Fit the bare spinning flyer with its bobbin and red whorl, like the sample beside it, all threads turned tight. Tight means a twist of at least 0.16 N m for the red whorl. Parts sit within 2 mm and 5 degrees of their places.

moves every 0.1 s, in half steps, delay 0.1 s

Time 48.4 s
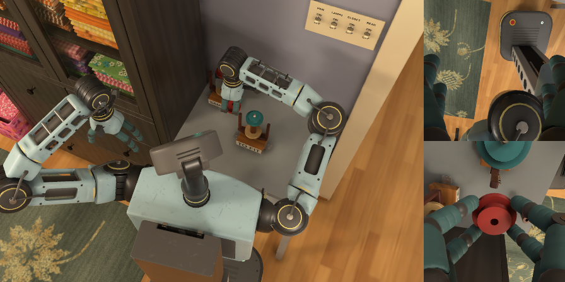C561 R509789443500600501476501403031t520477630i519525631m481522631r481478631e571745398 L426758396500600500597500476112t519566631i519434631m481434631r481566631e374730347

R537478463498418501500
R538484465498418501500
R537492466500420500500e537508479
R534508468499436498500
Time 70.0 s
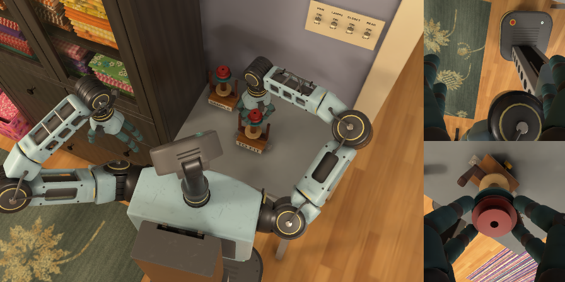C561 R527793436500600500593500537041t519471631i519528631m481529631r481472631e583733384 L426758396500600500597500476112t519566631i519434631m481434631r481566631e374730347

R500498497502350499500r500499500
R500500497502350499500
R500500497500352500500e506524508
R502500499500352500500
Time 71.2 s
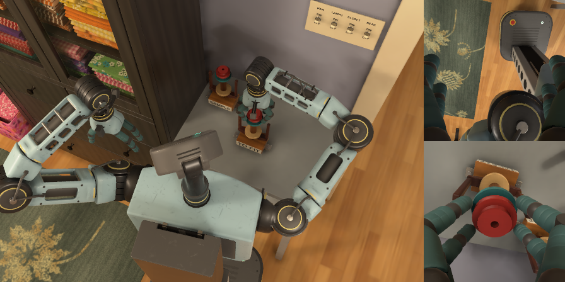C561 R527793436500600500400500507044t519470631i519530631m481531631r481469631e587746388 L426758396500600500597500476112t519566631i519434631m481434631r481566631e374730347

R500500497502352499500e499516506
R500500497500352500500
R499498498500352500500
R500498497500350500500e499514506
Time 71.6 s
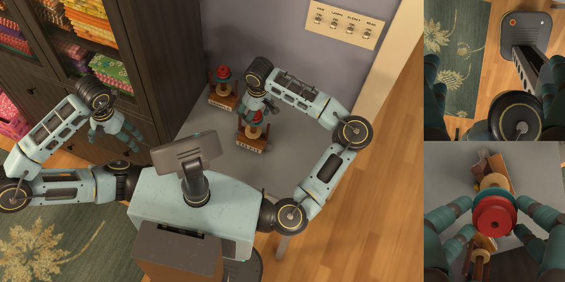C561 R527793436500600500433500426044t519470631i519530631m481531631r481469631e587748389 L426758396500600500597500476112t519566631i519434631m481434631r481566631e374730347

R500498497502350499500t500505500i500496500m500495500r500505500
R500500497502352499500
R500500497502360499500i500496500m500495500r500505500e500510503
R502500499500402500500t500503500i500496500m500496500r500504500
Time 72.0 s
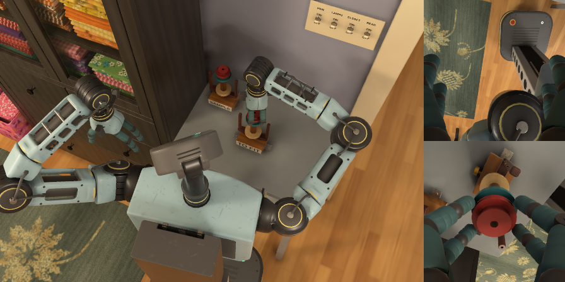C561 R527793436500600500516500401038t519473631i519528631m481528631r481472631e587751390 L426758396500600500597500476112t519566631i519434631m481434631r481566631e374730347

R502500499500448500500i500496499m500496499r500505499
Rt500505499i500491498m500491498r500509498
Rt500508498i500488497m500487496r500513496
Rm500488497
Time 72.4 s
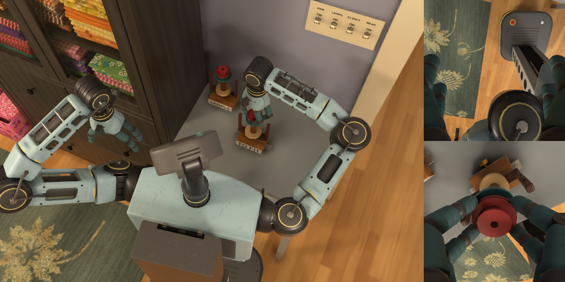C561 R527793436500600500556500417033t519475631i519525630m481525631r481475631e587752390 L426758396500600500597500476112t519566631i519434631m481434631r481566631e374730347

R500498497500508500500i500489497m500488497r500512497
R500498497500548500500t499507498i500488497r500513497
R500498497500592500500m500487497
R500498497500624500500e500488497
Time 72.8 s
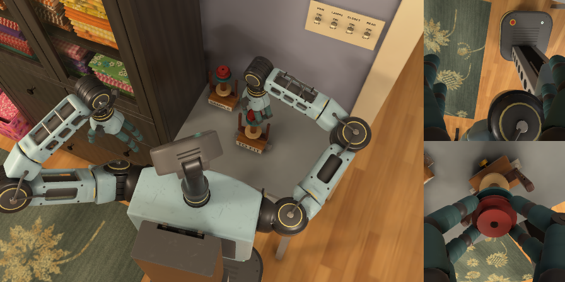C561 R527793436500600500554500416031t519477630i519524630m481524630r481476631e587752390 L426758396500600500597500476112t519566631i519434631m481434631r481566631e374730347

R500498497500636500500m500487496
R500498497500640500500
R500498497500640500500e499484496
R500498497500640500500
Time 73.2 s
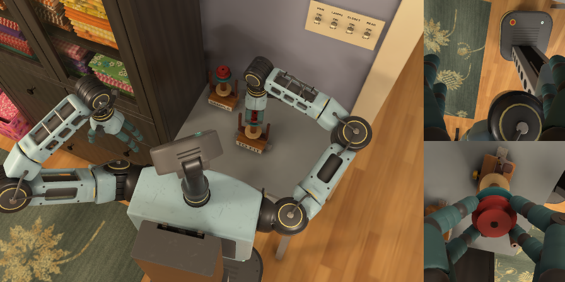C561 R527793436500600500475500403030t519476630i519523630m481523631r481476631e587750390 L426758396500600500597500476112t519566631i519434631m481434631r481566631e374730347

R500498497500640500500e498480494
R500498497500640500500
R500498497500640500500
R502500499500640500500e498480494
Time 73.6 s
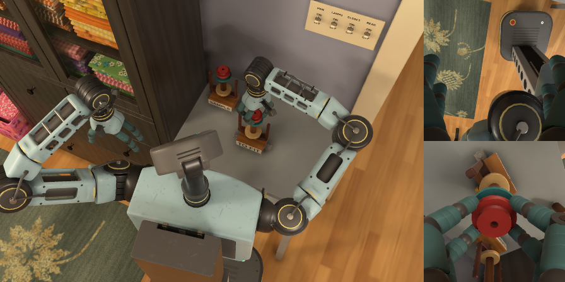C561 R527793436500600500411500454030t519476630i519523630m481523631r481476631e587747389 L426758396500600500597500476112t519566631i519434631m481434631r481566631e374730347

R502498499500642500500
R500498497500642500500
R500498497500640500500e497480492
R500498497500640500500
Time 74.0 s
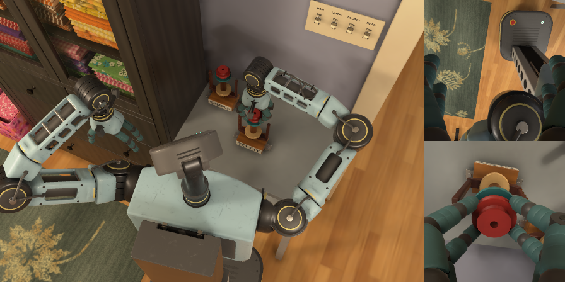C561 R527793436500600500404500527030t519476630i519523630m481523631r481476631e586744388 L426758396500600500597500476112t519566631i519434631m481434631r481566631e374730347

R500498497501640502500
R500498497501640502500e497480492
R500498497500640500500
R500500497500640500500
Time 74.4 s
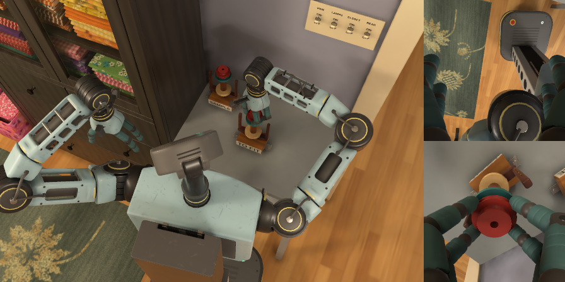C561 R527793436500600500456500590030t519476630i519523630m481523631r481476631e586741387 L426758396500600500597500476112t519566631i519434631m481434631r481566631e374730347

R500498497500640500500e494476492
R500498497501640502500
R500498497501640502500e491472489
R500498497500640500500
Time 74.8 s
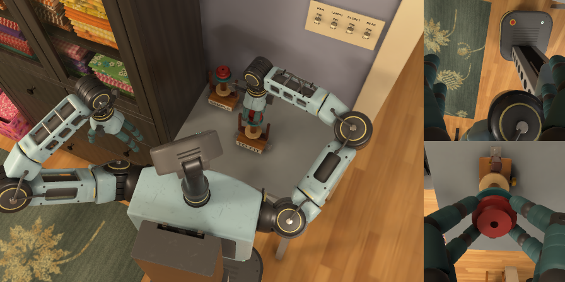C561 R527793436500600500547500588030t519476630i519523630m481523631r481477631e585737385 L426758396500600500597500476112t519566631i519434631m481434631r481566631e374730347

R500498497500640500500
R500498497500632500500e488474491
R502500499500622500500
R502500499500602500500
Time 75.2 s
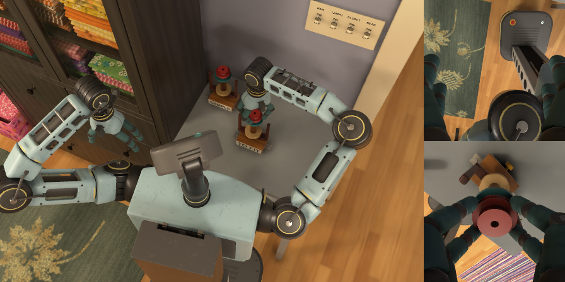C561 R527793436500600500597500525031t518476630i519523631m481524631r481478631e583733384 L426758396500600500597500476112t519566631i519434631m481434631r481566631e374730347

R502500499500580500500
R501500502500550500500t500509498m500489497r500510496
hold
hold
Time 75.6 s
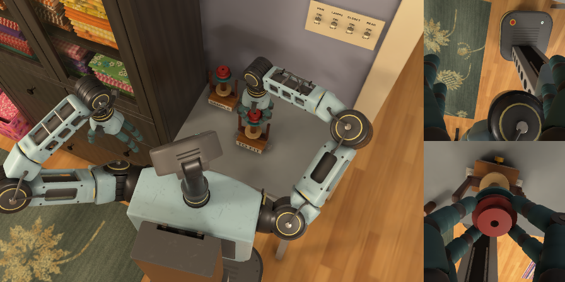C561 R527793436500600500597500475032t518475630i519524631m481523630r481478631e582730383 L426758396500600500597500476112t519566631i519434631m481434631r481566631e374730347

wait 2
Rt500504499i500495499m500494499r500506499
Rt500499500i500500499m500499500r500500501
Rt500498500i500502500m500502500r500498500
Rt500496500i500504500m500504500r500496500
Rt500495500i500506500m500505500r500494499
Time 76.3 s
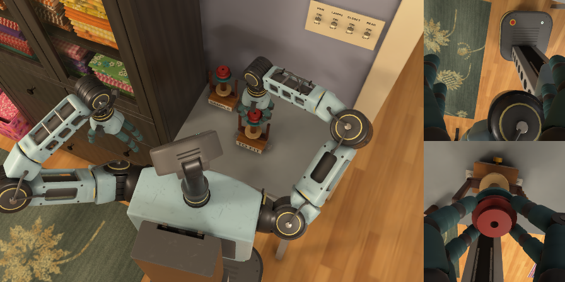C561 R527793436500600500596500472034t519474631i519525630m481525631r481476631e582730383 L426758396500600500597500476112t519566631i519434631m481434631r481566631e374730347

Rt500495500i500507500m500506500r500494500
Ri500504500m500504500
Rm500502500
R500484497r500499500
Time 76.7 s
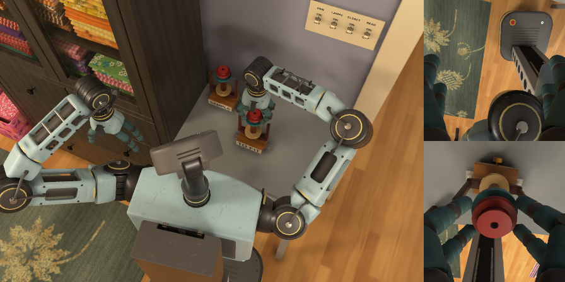C561 R527793436500600500596500472045t519469631i519531630m481531631r481470631e582730383 L426758396500600500597500476112t519566631i519434631m481434631r481566631e374730347

R500462497
R498434491500496500500e493476485
R492416481500488500500e492470481
R487412467500476500500e493470478
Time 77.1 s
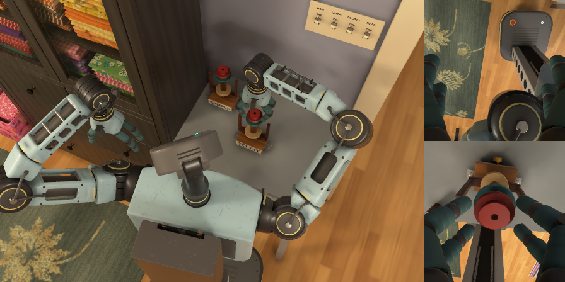C561 R527789436500600500596500472046t519469631i519531630m481531631r481469631e582728382 L426758396500600500597500476112t519566631i519434631m481434631r481566631e374730347

R480422455500466500500
R478440453500462500500
R481456456500464500500
R486472470500474500500
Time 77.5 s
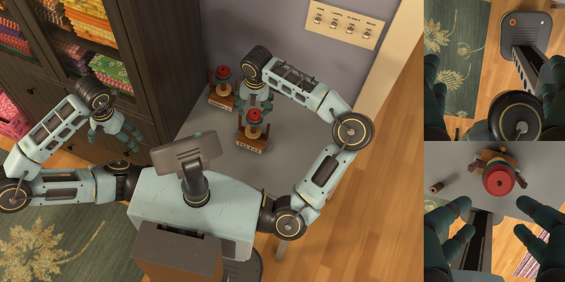C561 R524774429500600501599500489046t519469631i519531630m481531631r481469631e581724378 L426758396500600500597500476112t519566631i519434631m481434631r481566631e374730347

R494486482
hold
hold
hold
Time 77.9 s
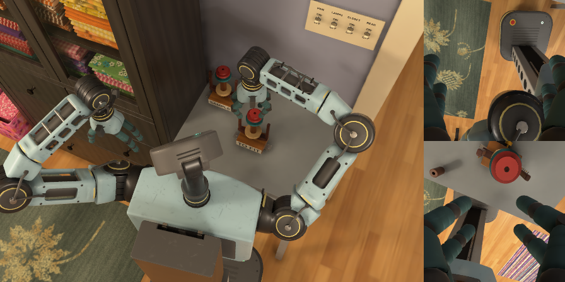C561 R522771426500600501600500501046t519469631i519531630m481531631r481469631e581723377 L426758396500600500597500476112t519566631i519434631m481434631r481566631e374730347

hold
hold
hold
hold
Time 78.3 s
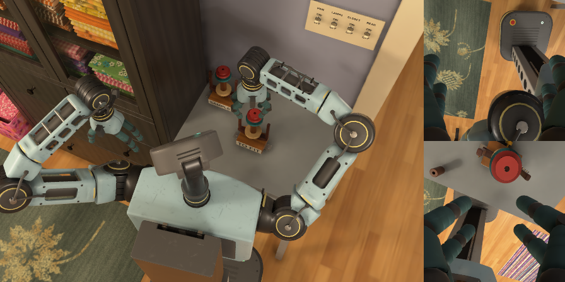C561 R522771426500600500600500501046t519469631i519531630m481531631r481469631e581723377 L426758396500600500597500476112t519566631i519434631m481434631r481566631e374730347

hold
hold
hold
hold
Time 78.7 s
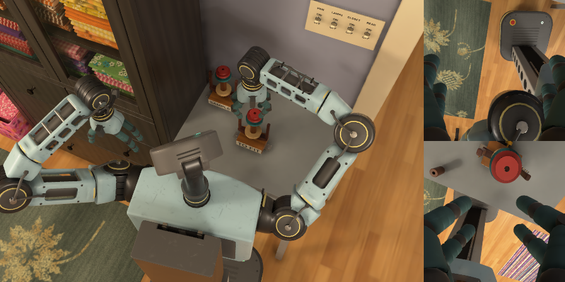C561 R522771426500600500600500501046t519469631i519531630m481531631r481469631e581723377 L426758396500600500597500476112t519566631i519434631m481434631r481566631e374730347

done
